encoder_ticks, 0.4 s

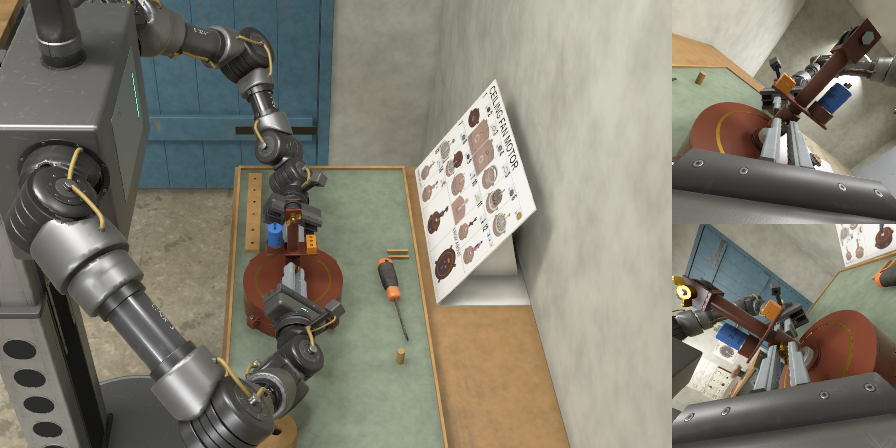R joints 58 43 -113 102 19 32 -86, 407 -51 132, -2 100 0, 74 1 -67, 14. L joints 48 40 -99 103 8 27 73, 405 13 131, 2 -100 1, -90 -1 44, 10. Torso joints 811. Base. Camera 405 -1148 1294, 5 73 -69, 100 -4 4
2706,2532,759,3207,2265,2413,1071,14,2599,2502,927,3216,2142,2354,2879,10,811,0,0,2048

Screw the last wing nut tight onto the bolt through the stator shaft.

2654,2544,848,3207,2192,2419,1631,0,2637,2494,863,3214,2195,2349,2410,0,812,0,0,2048
